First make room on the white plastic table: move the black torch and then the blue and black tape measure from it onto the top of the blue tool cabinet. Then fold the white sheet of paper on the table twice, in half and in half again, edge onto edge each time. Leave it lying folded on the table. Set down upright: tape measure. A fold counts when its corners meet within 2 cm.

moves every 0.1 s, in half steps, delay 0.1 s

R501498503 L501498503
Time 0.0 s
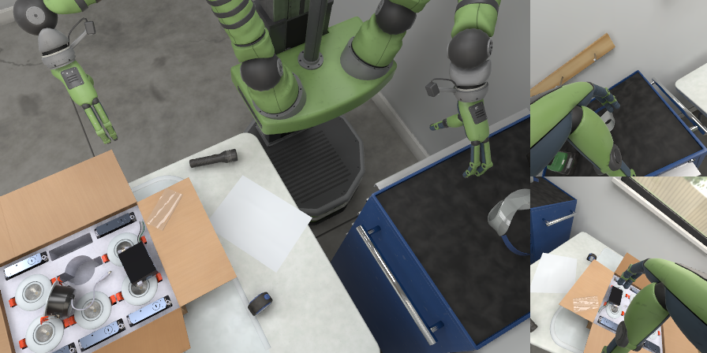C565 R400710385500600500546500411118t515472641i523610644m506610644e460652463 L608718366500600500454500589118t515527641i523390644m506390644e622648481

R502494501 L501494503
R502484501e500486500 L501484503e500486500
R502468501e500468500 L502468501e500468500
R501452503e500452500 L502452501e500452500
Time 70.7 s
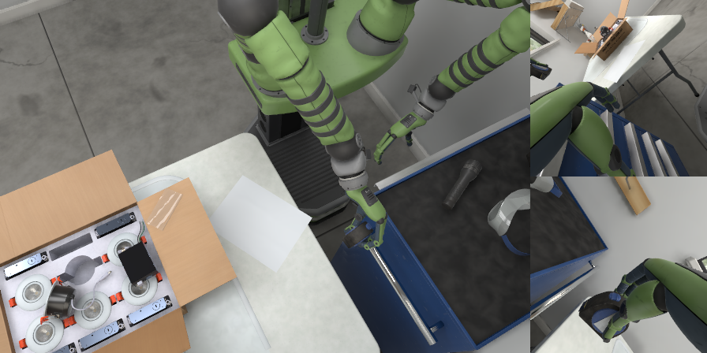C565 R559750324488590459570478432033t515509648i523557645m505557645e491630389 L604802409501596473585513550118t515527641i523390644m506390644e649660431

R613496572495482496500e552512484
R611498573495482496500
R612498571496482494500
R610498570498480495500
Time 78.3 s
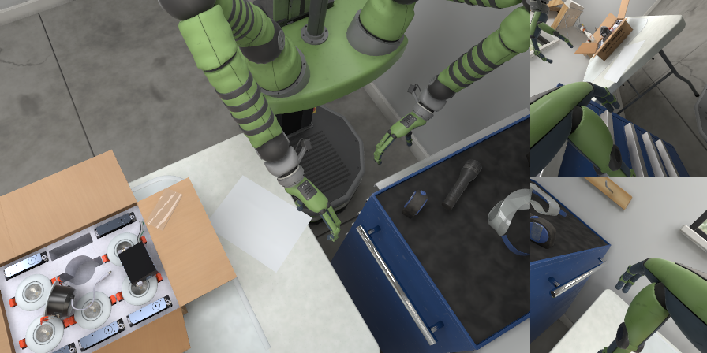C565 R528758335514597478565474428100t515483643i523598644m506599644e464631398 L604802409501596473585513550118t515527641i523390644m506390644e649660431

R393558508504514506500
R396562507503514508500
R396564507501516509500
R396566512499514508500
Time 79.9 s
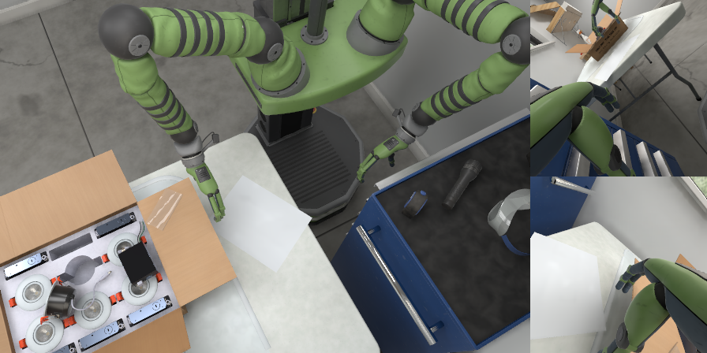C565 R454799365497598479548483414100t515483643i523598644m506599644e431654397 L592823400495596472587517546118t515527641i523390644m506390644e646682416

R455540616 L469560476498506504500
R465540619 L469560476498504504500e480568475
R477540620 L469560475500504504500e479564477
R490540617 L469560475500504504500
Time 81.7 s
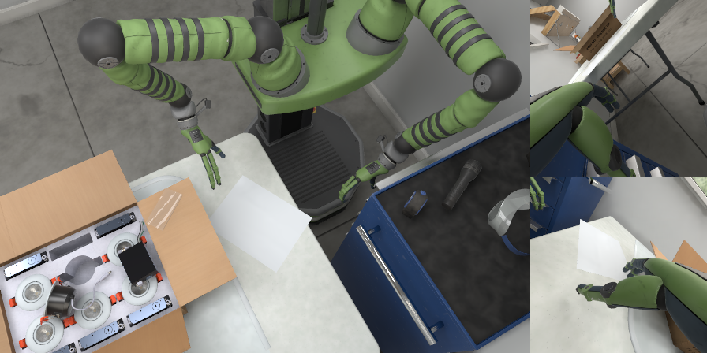C565 R446813403497598479548483414080t585545630i526641630m506640642e410676409 L581845391489596472588522541118t515527641i523390644m506390644e640707408

Rt479523488i500509492m500510490
Rt488508497i500507494
Ri500503497m500504496
Rt497502499 Lt514489504i501491497m500496500
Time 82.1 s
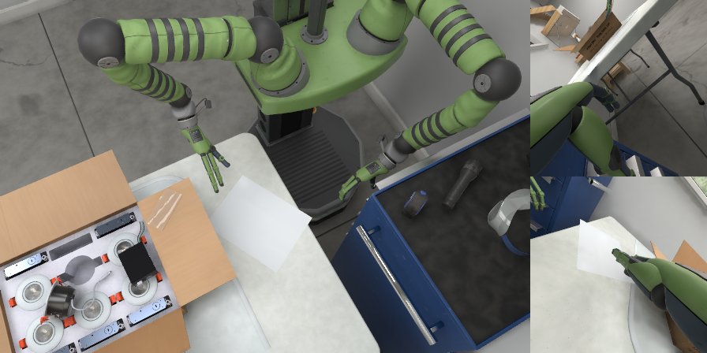C565 R446813403497598479548483414033t567620586i527662613m505673620e410676409 L581845391489596472588522541118t515527641i523390644m506390644e640707408

Rt499501499 Lt554456500i501481493m500482499
Lt572417480i503461480m499460493
Lt548392454i503461474m498451482
Lt497399446m498462478
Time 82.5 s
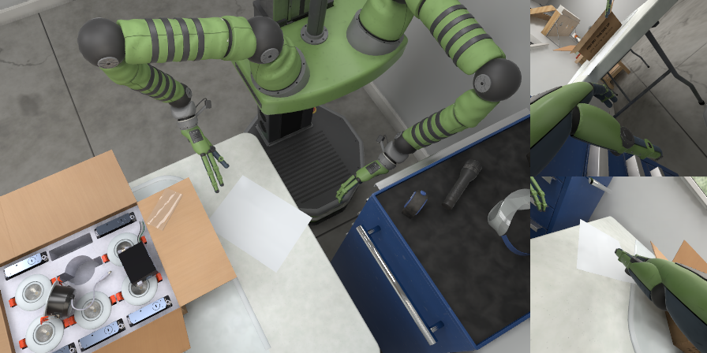C565 R446813403497598479548483414031t563622584i527662612m505674619e410676409 L581845391489596472588522541102t573483640i525366635m506366643e640707408

Lt472436465i501488489m499481485
Lt475473486i500495495m500492492
Lt488492497
R501502503 Lt494497499m500498498
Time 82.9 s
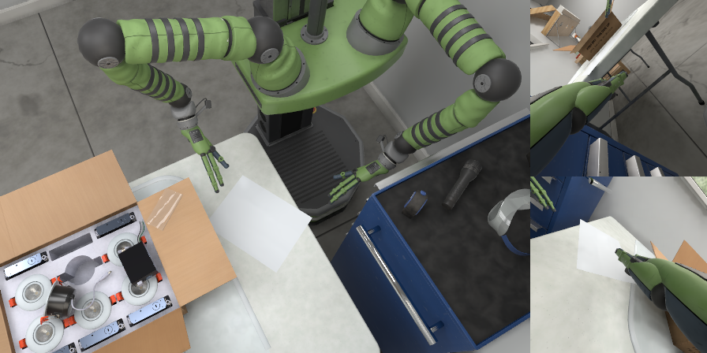C565 R446813403497598479548483414031t563622584i527662612m505674619e410676409 L581845391489596472588522541034t570382586i527338613m504328621e640707408

R504520500 Lt499499499
R506546496 Lt499499500
R509572493 Lt499499500
R510586491
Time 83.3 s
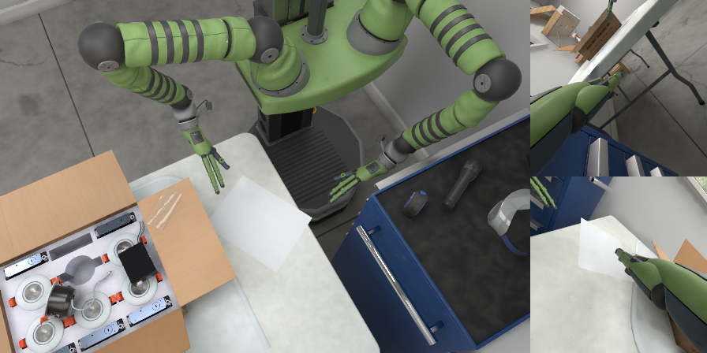C565 R447817403497598479548483414031t563622584i527662612m505674619e409680408 L581845391489595472588522541032t565379585i527338612m504326619e640707408

R511578494
R508562497
R504544500
R502534501 L499498502
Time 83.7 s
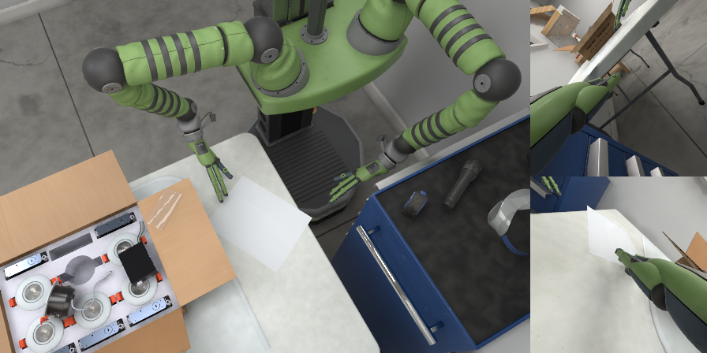C565 R448831401497598479548483414031t563622584i527662612m505674619e405696406 L581845391489596472588522541031t563378585i527338612m504326619e640707408

R501520503 L485498494
R501510503 L466498484
R498504495501492503500i501498502m500497503 L442500472
R496502488501482503500m500498503 L428500464
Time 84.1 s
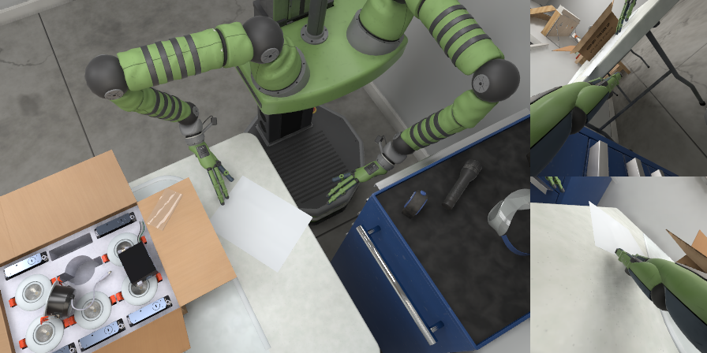C565 R449835401498597478547482414033t563622584i526664610m504677616e404701406 L579845390489595472588522541031t563378585i527338612m504326619e638707407

R496502479503472503500i501497503m501495505 L423498462
R495500474503468503500i501497503m501495505 L428498464
R497500475505470504500i502497504 L443496470
R499502482506476502500i502497504m501495505 L459498479
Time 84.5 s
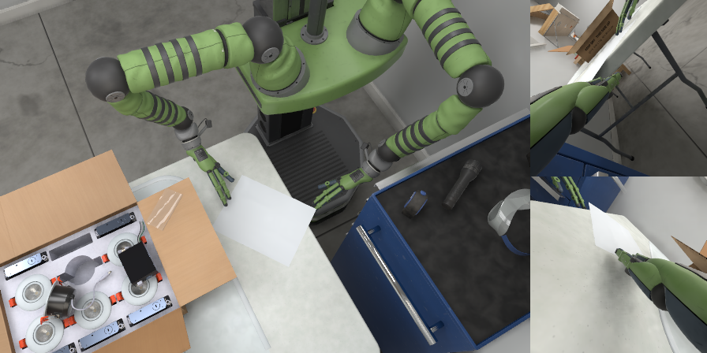C565 R448835397501597476559480422032t563622584i526663611m503675617e406699402 L565845383489596473588522541031t563378585i527338612m504326619e628708404

R499502491 L478498491
R498502499505494504500m501495506
R499502502m502495506
Ri502496504
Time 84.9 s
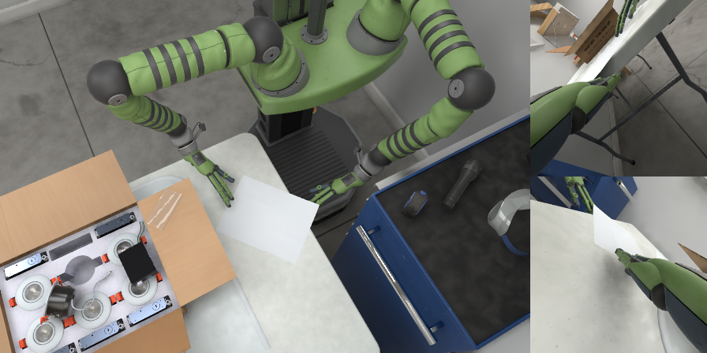C565 R448835395504597476566480428032t563622584i527663612m503675617e408697399 L560845380489596473588522541031t563378585i527338612m504326619e624708403

hold
Rm502495506 L499498502
hold
Rm502494507 L499490502
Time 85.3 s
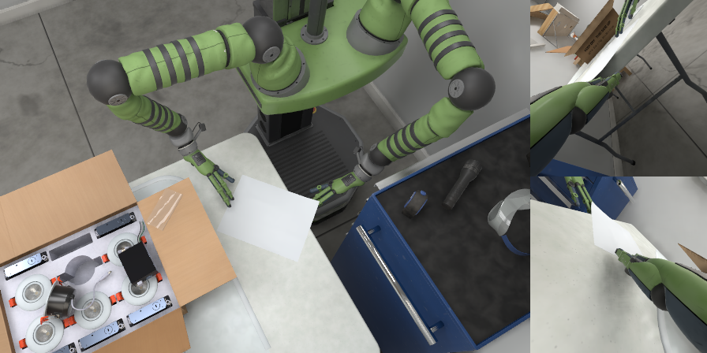C565 R448835394504597476566480428031t563622584i527662612m504675618e408697399 L560845380489596472588522541031t563378585i527338612m504326619e624709403

L502470501
L502448501
L501432503
L494430498
